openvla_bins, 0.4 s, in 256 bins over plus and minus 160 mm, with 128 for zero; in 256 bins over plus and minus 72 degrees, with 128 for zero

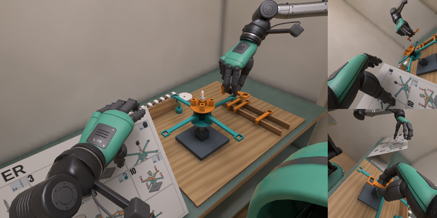R 213 -57 628, 3 84 54, -78 36 -51, 6, tips 15 37 124, 24 58 125, 6 58 125, -10 42 56, -22 42 51. L -72 58 449, 8 22 97, -32 93 -18, 96, tips 15 12 123, 21 -106 124, 4 -106 125, -13 -107 122, -28 -104 102. Base. Camera 565, -9 -81 -57

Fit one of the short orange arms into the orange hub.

77 140 108 133 170 158 0 128 128 128 128 128 128 128 128 128 128 128 128 128 128 128 128 128 128 128 128 128 255 128 128 128 128 128 128 128 128 128 128 128 128 128 128 128 128 128 128
